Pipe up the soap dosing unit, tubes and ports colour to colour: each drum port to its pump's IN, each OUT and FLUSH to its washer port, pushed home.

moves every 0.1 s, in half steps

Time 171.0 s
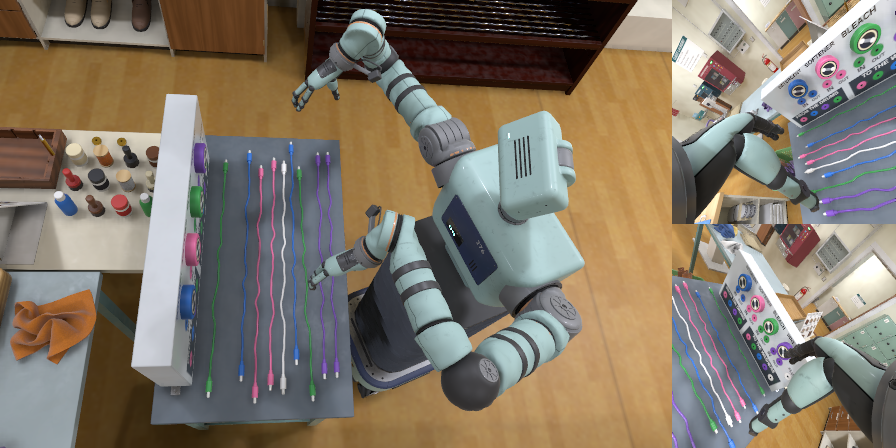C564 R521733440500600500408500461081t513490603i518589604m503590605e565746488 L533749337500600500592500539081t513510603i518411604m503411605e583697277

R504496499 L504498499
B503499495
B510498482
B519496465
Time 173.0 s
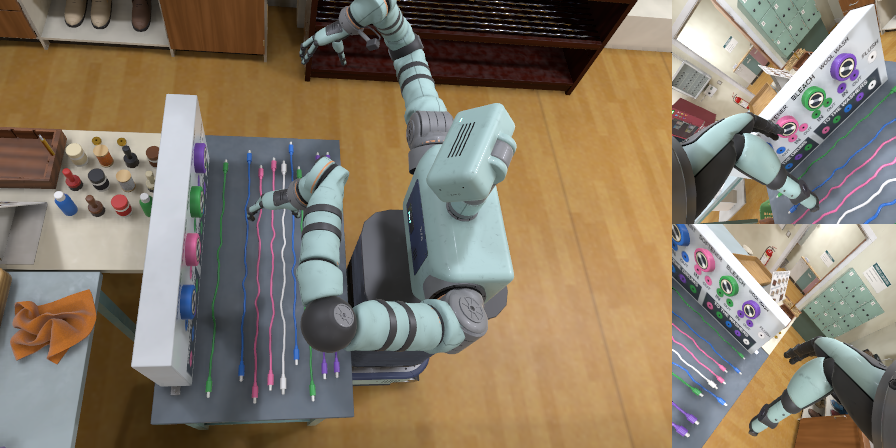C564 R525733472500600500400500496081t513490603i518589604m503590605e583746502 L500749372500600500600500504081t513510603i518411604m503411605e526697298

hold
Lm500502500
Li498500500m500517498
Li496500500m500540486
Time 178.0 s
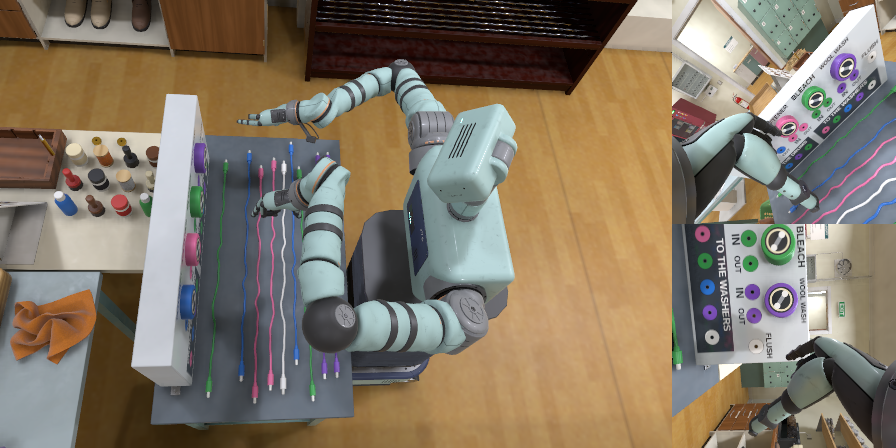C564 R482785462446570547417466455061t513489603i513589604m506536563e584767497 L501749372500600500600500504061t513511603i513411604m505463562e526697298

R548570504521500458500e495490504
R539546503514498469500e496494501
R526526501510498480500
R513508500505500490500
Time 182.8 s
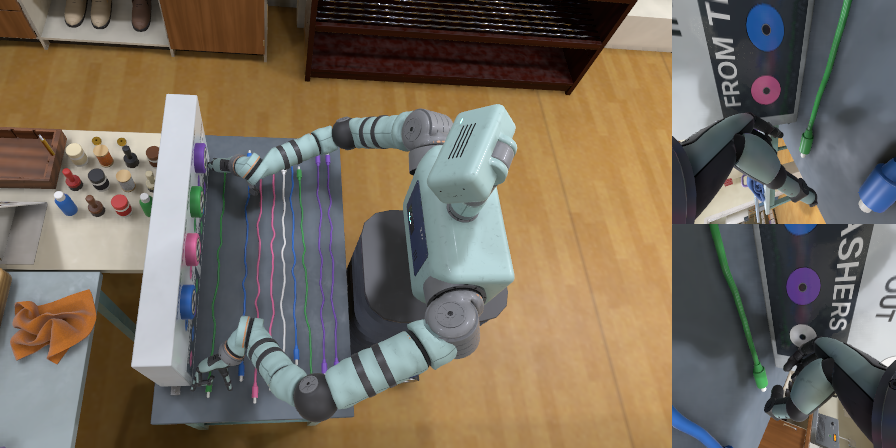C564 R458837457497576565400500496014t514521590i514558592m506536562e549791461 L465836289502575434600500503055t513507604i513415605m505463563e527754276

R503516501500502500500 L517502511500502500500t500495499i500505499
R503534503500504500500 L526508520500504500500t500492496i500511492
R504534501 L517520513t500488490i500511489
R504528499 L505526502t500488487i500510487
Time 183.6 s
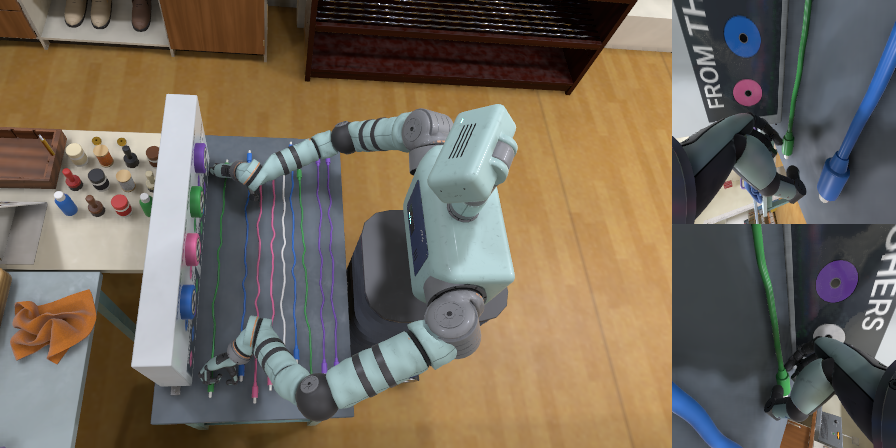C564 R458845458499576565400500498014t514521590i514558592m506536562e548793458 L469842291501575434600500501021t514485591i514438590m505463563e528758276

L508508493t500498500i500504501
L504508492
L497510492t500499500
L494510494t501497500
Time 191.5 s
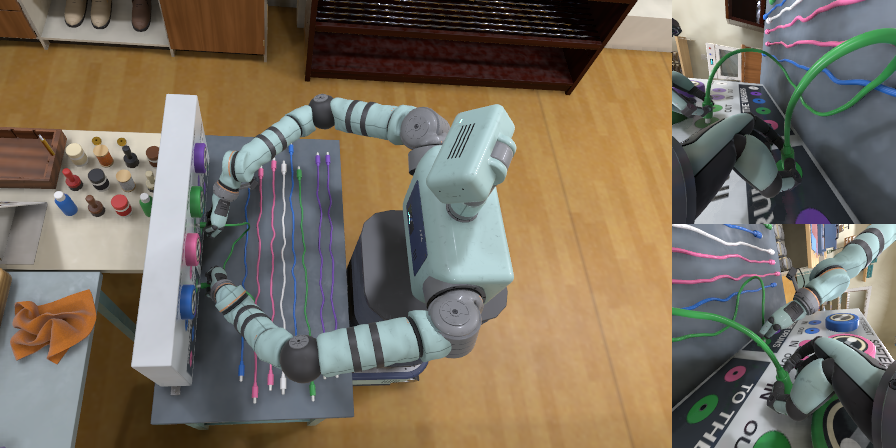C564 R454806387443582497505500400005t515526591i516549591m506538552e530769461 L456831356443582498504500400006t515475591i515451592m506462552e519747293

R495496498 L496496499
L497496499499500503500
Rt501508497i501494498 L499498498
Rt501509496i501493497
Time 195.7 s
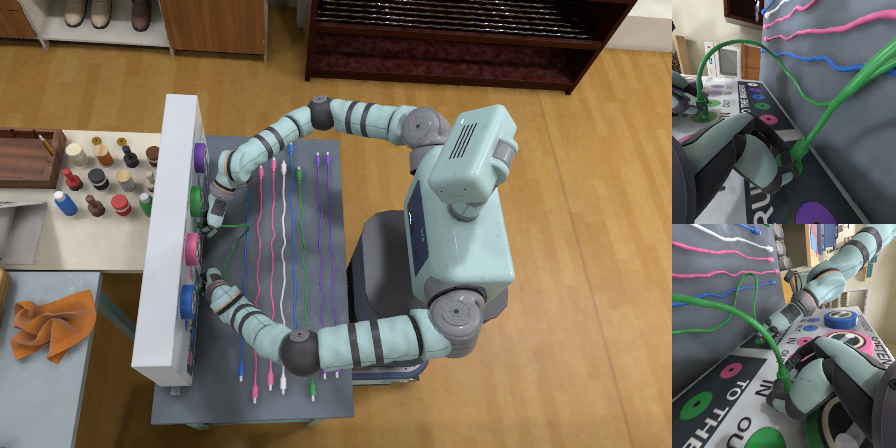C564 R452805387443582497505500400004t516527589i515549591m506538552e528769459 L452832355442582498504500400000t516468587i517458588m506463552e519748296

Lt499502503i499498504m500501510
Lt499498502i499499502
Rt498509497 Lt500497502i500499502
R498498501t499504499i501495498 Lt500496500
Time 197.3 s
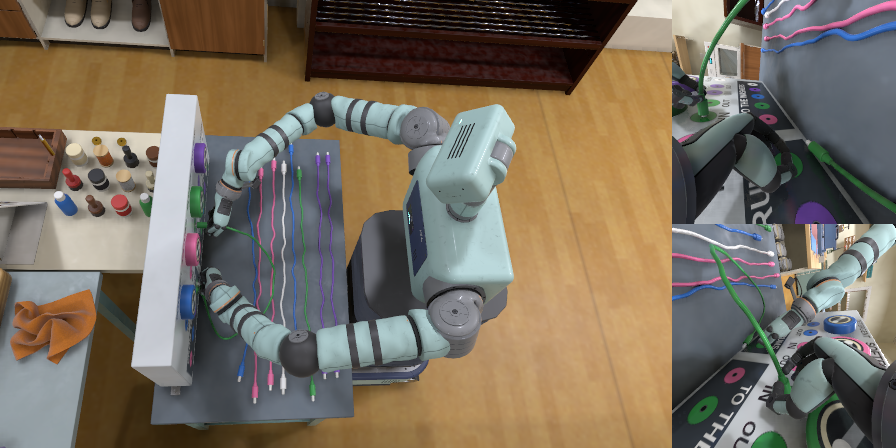C564 R456804388443582497504500400006t515525590i515552592m505536562e530769463 L452832355442582498504500400000t515467590i516457591m506463557e519748296

Ri501494500
Rt500502500
Rt500503500i500501499
Rt500499500i500499499
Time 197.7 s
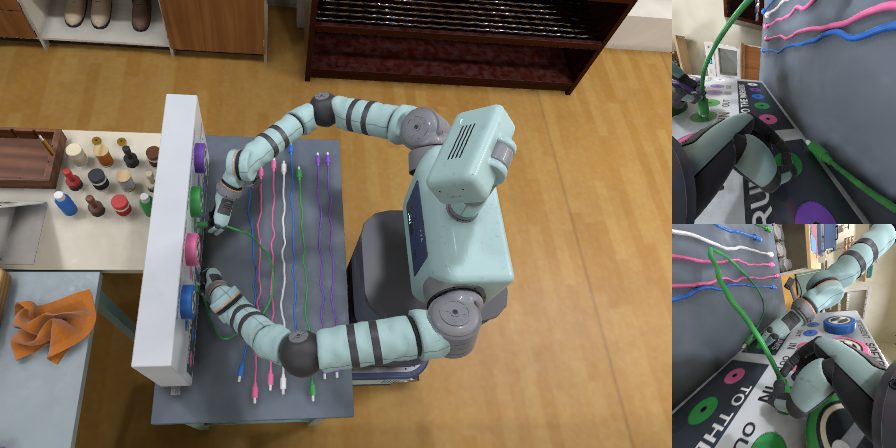C564 R456804388443582497504500400001t515528591i516547592m505537562e530769463 L452832355442582498504500400000t515467590i516457591m506464557e519748296

Rt500502498i501495497m500500499
Rt500505497i501491496m500500497
R502496499t501508496i502490495 Lt500499499
Rm500500497
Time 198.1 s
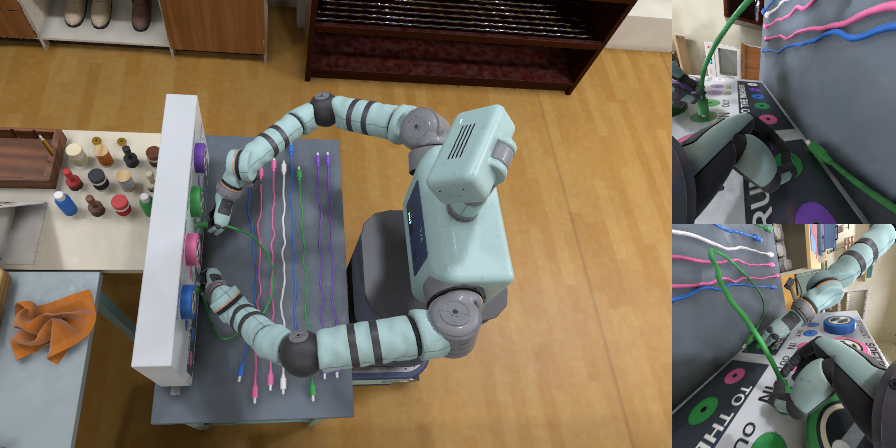C564 R456804388443582497504500400001t515528590i516546592m506537560e530769463 L452832355442582498504500400000t515467590i516458591m506464557e519748296

R497496499t501510495i501490494m500500497
R494498500
R491498499i498491495m500500497
R485496499
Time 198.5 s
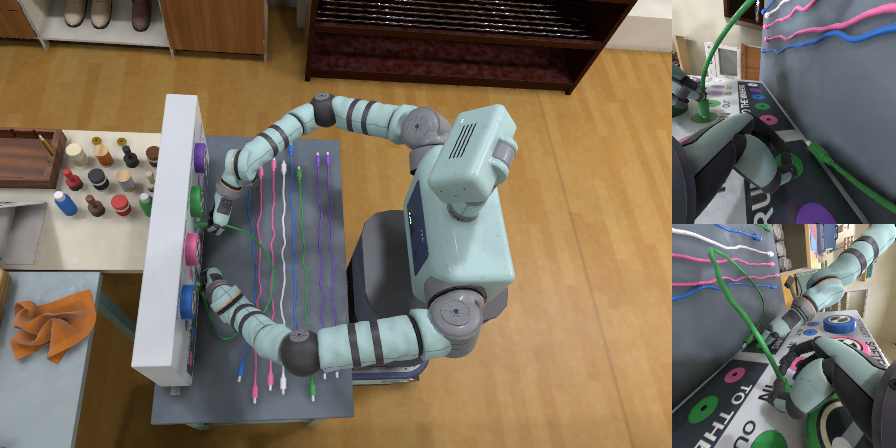C564 R456804388443582497504500400000t516528590i519545592m506537557e530769462 L453832356442582498504500400000t514467590i516458591m506464557e519748296

R482498498
R480500499m500500498
R477500502
R479500506
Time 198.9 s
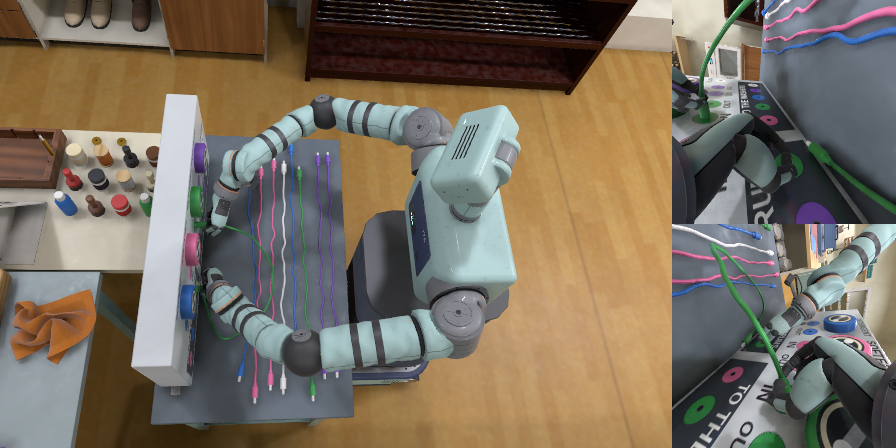C564 R455804387443582497505500400001t516528590i516545592m506537555e529769460 L453831355442582498504500400000t514467590i516458591m506464557e519748296

R485500505m500501498
R484496508
R485496505
hold
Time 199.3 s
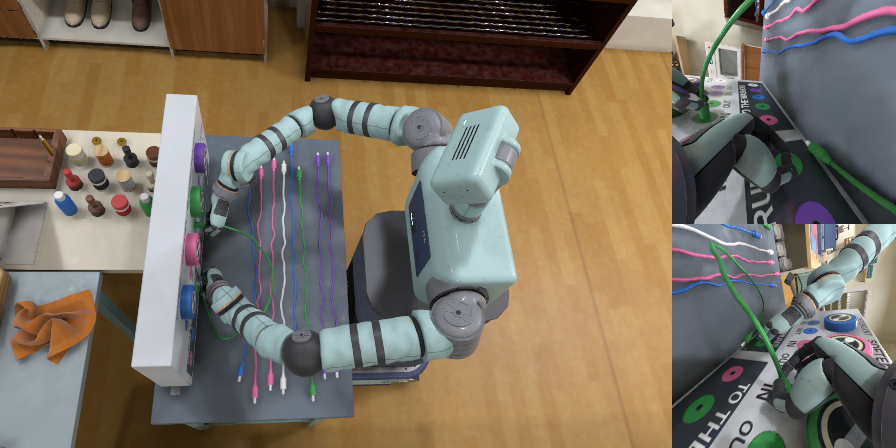C564 R454805387443582497505500400001t516528590i516546591m506538553e529769460 L453832355442582498504500400000t514467590i516458591m506464557e519748296

hold
R496496506t499508497i501492496m500500501 L509496495500502500500t500499500i500499500
R506494504t499502499i500500499m500499504 L521494488501504502500t500506501i499492501m500500502
R506494504t499495501i499509500m500500505 L529494485t499512502i498485501
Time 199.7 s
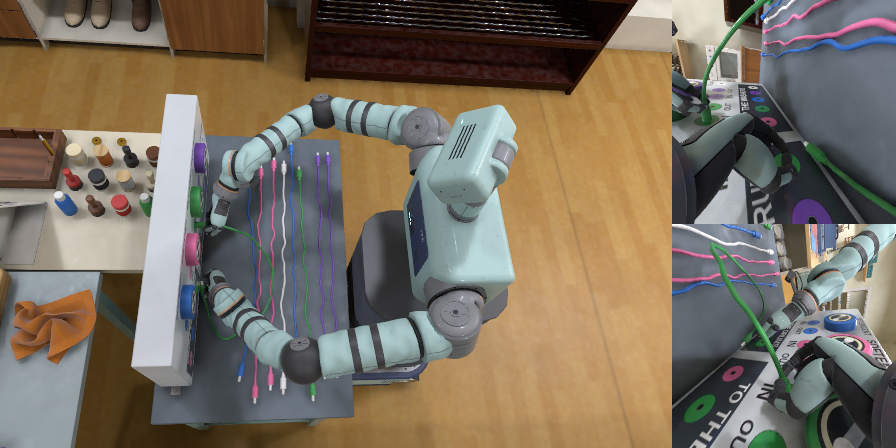C564 R455804387443582497505500400001t515529590i515546592m506537554e529769461 L455831354442581499502500400000t514468590i516456591m506464557e519748292

R505494502t499492502i499512500m500500506 L531490485499502504500t500514501i498484500
R509492501t499491502i499512500m500500506 L530490483499504504500m499500504
R512490498t499495500i499506500 L528494477501504502500t500504499
R516484498i500501500m500499503 L524496472501504502500i500499500
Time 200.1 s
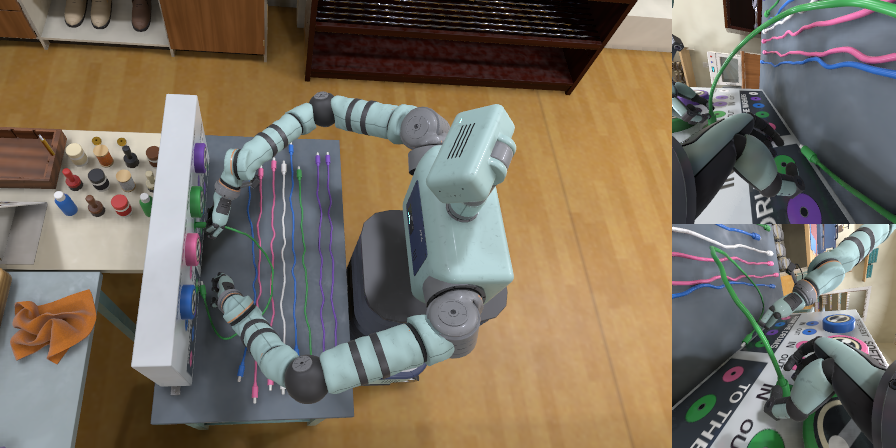C564 R456803388443582497504500400015t514520591i514559592m506537561e530768463 L461830349440580500500500400017t514481591i514440591m505464562e522748283

R526478501500502500500t500500499i500499500 L518500468499506504500
R553474506500512500500 L514502463501506504500
R582474515500524500500 L512502462501504504500
R589474534500530500500 L512502464499504503500
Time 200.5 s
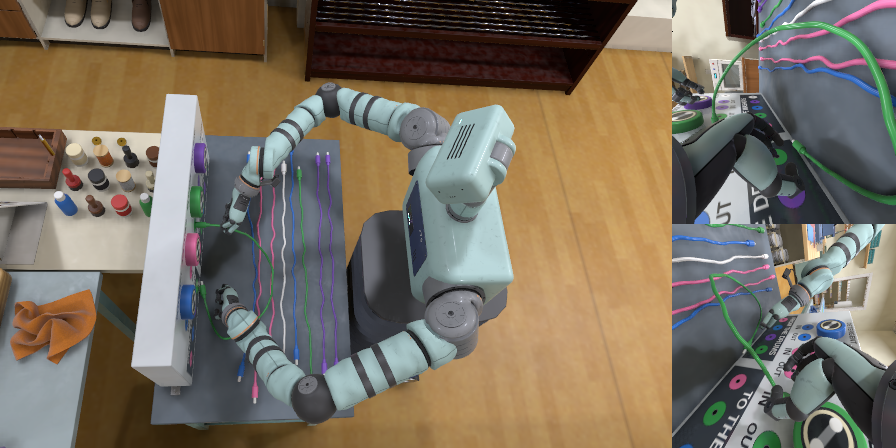C564 R469798391443582505492500400014t514521590i514558592m506536562e535767470 L464831341438578502496500400016t514481590i514440591m505464562e526750275

R579474554500532500500 L514502463499504503500
R556478573500530500500 L512502464501504504500
R536482587499530498500e556484554 L511502464501504504500
R524484596501530497500 L510504462499504504500
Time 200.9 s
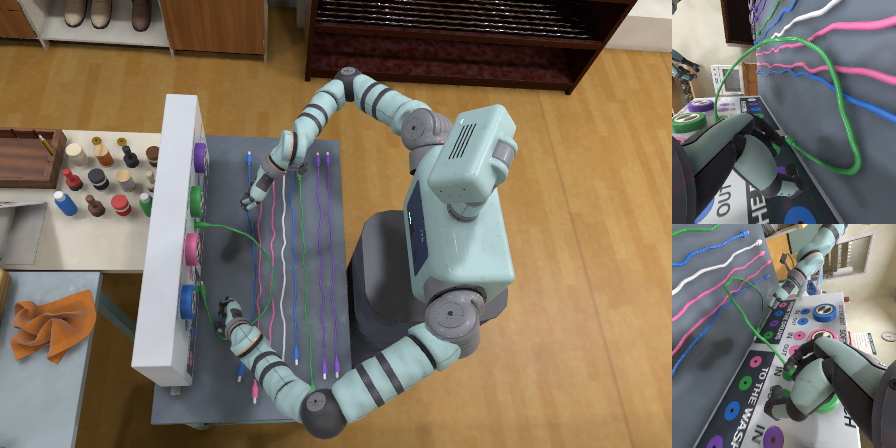C564 R480794408445582517469499405014t514521590i514558592m506536562e547765483 L466832333436576505493500400016t514481590i514440591m505464562e530751268

R520486597502528499500 L510506462499504503500
R520486597500528500500 L509508467501504502500
R518484598500528500500 L507510468
R517484596502528499500 L507514472
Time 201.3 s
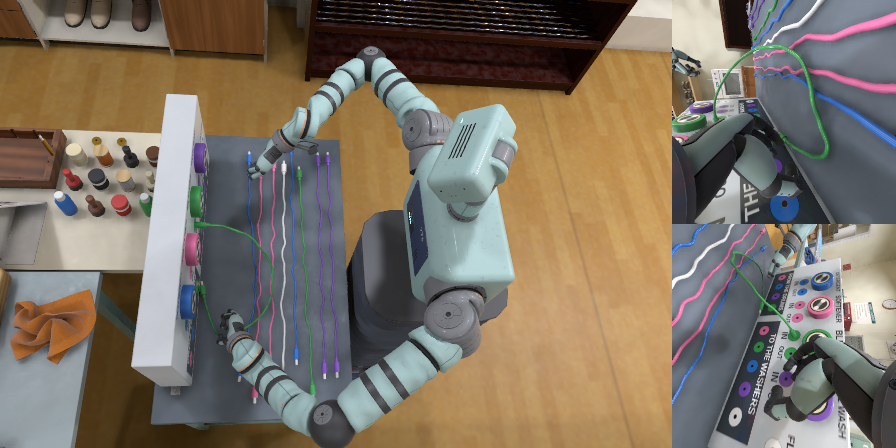C564 R484791430450582528450499414014t514521590i514558592m506536562e560756494 L468835326435576506491500400016t514481590i514440591m505464562e534754263

R517486589502528499500 L505514477
R511490554 L502508487
R506494517502506499500
L501500497
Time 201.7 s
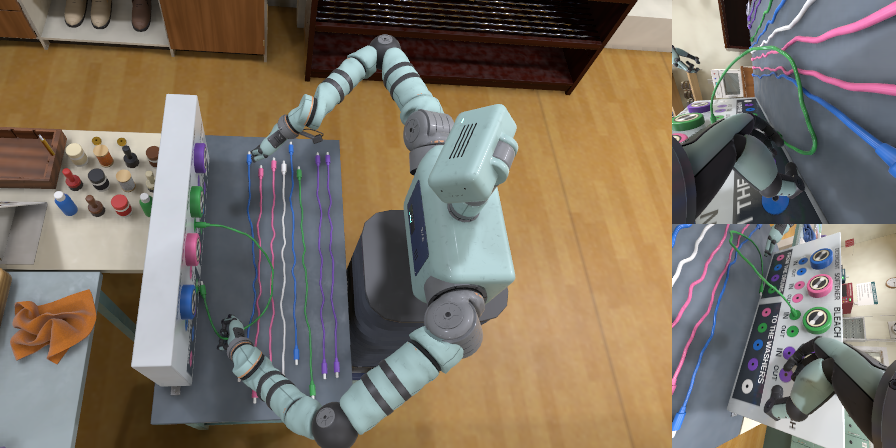C564 R486790440454582534441500419014t514521590i514558592m506536562e568748499 L468837324435576506491500400016t514481590i514440591m505464562e536756262

R501498497
L502500499t500497500i500503500
L504512499t500498500i500502500
L505524496t501494498i501505498m501500498
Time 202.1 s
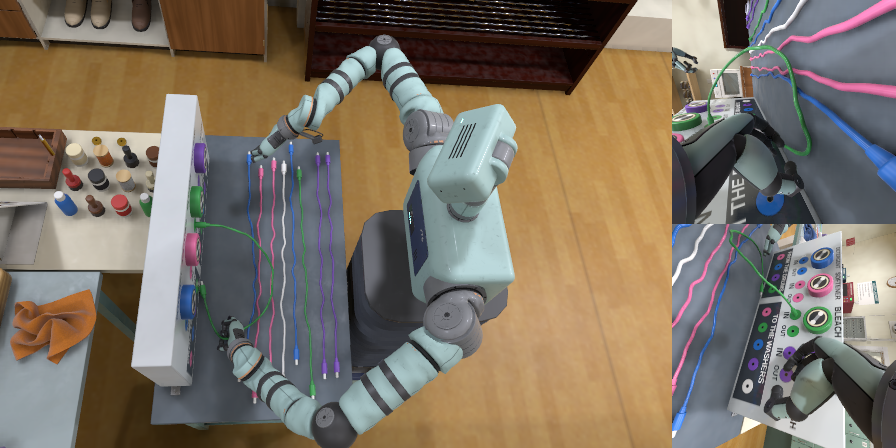C564 R486790440454582534441500419014t514521590i514558592m506536562e568748498 L468839323435576506491500400014t514479590i514442591m505464562e536757263

L503530497t500500499i500501500m501500500
L503530497t501496499i501505499m500500499
L503518497t500501501i500499501m500500501
Lt500498500i500503499
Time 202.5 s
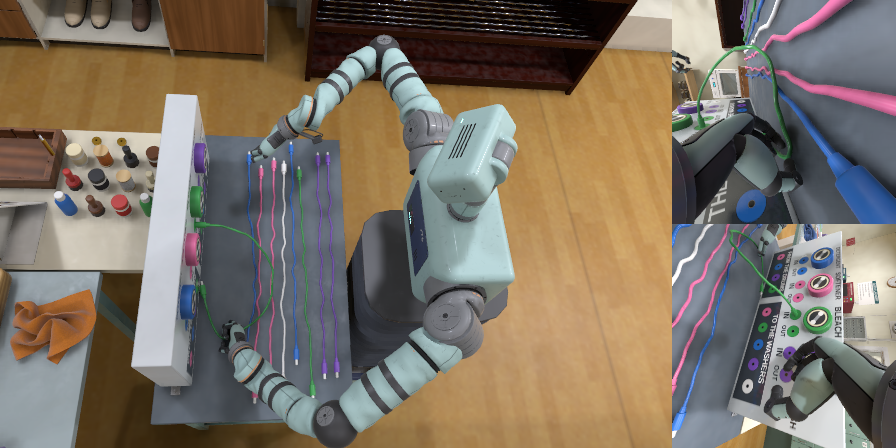C564 R486790440454582534441501419014t514521590i514558592m506536562e568748498 L468845323435576506491500400009t515476590i515445591m505464562e537763264

Lt500502501i500498501
Li500498501
hold
hold
L499498498
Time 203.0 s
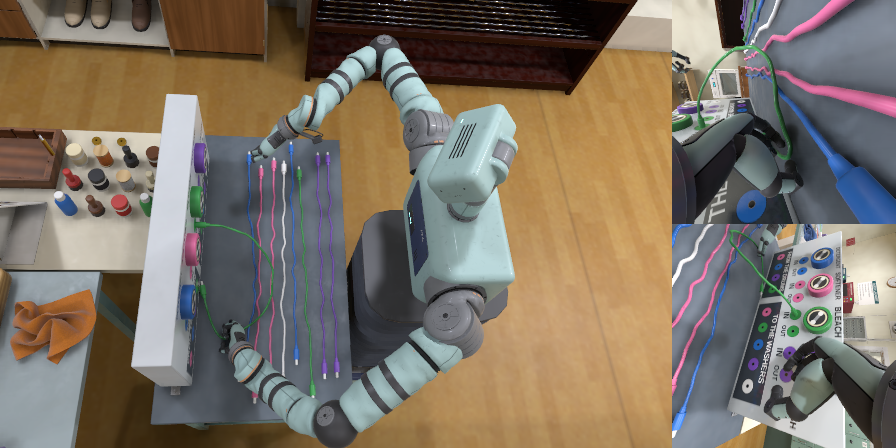C564 R486790440454582534441500419014t514521590i514558592m506536562e568748498 L468845323435576506491500400012t514478590i515443592m505464562e537763264

L499496498
hold
hold
hold
L502500499t500495500i500505500
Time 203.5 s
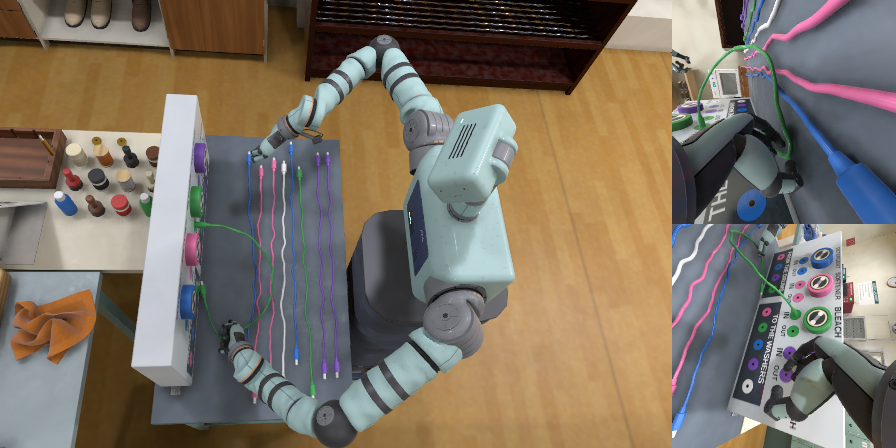C564 R486790440454582534441500419014t514521590i514558592m506536562e568748498 L468845323435576506491500400012t515478590i515443592m505464562e537762264

hold
Li500505500
L502498499i501505500
Lt500499500i501505500
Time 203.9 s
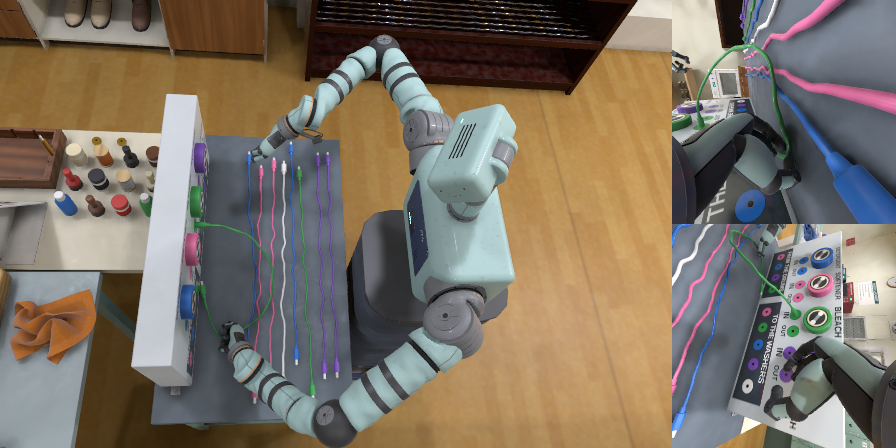C564 R486790440454582534441500419014t514521590i514558592m506536562e568748498 L468845323435576506491500400004t515473591i515450592m505464562e537763264

Lt500499500i501505500
Lt500498500i500505500
Lt500497500i500505500
Lt500496500i500505499
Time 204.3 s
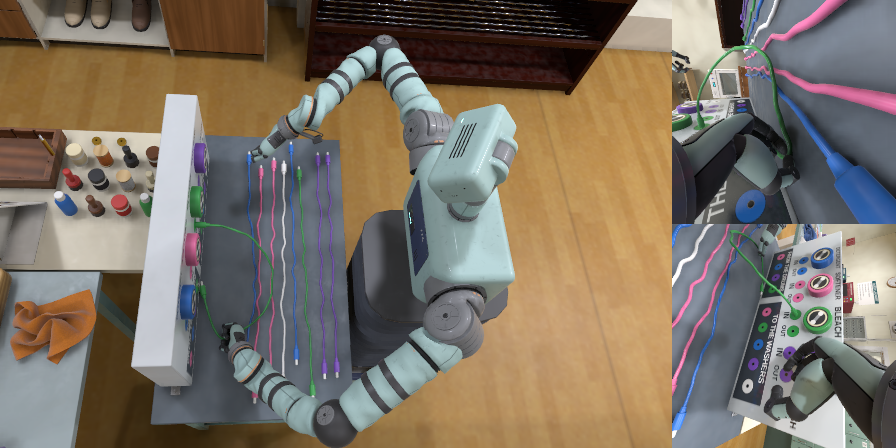C564 R486790440454582534441500419014t514521590i514558592m506536562e568748498 L468845323435576506491500400000t515471591i516455592m505464562e537763264

L504494499t500496500i501505499
L513476502501496502500t500495500i501505499
L526454508501490502500t500495499i501505498
L536446512500488500500t500497498i500504497
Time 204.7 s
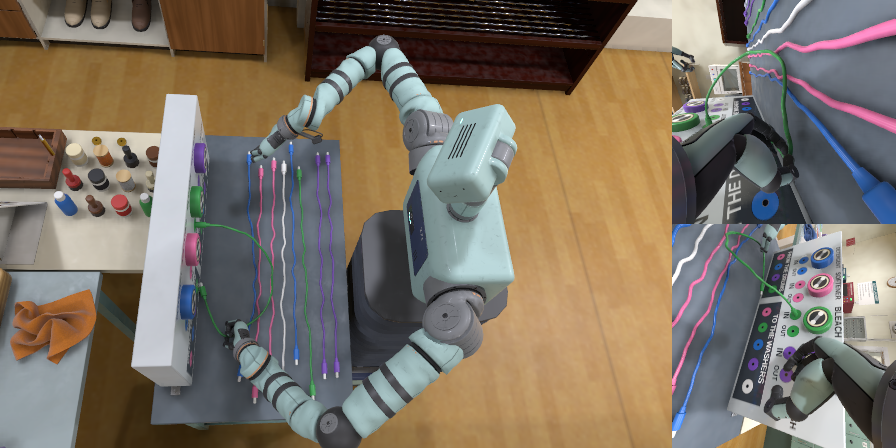C564 R486790440454582534441501419014t514521590i514558592m506536562e568748498 L471839324434575503496500400000t515470592i516456593m505464562e539760261

L540448517500488500500t500494496i501507495m500500498
L544452522500486500500t501492495i502508494m500500497
L547454525500486500500
L550458527500486500500m500500497
